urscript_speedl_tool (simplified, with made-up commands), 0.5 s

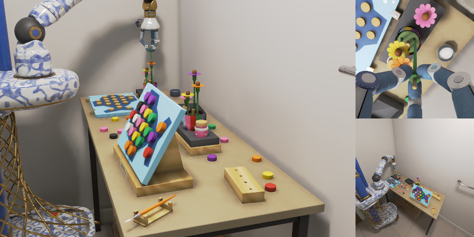R -133 291 2045, 0 100 -2, 96 1 30, 7, tips 0 -11 146, 10 5 146, -10 6 146. Base. Camera 535, 0 30 95, 100 1 0

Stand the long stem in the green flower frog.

speedl(in_tool([-0.004, -0.001, 0.031, 0.00, 0.00, 0.00]), a=5)
rq_move(246)
set_thumb([0.000, 0.000, 0.000])
set_index([0.000, 0.000, 0.000])
set_middle([0.000, 0.000, 0.000])
set_base([0.000, 0.000, 0.000])
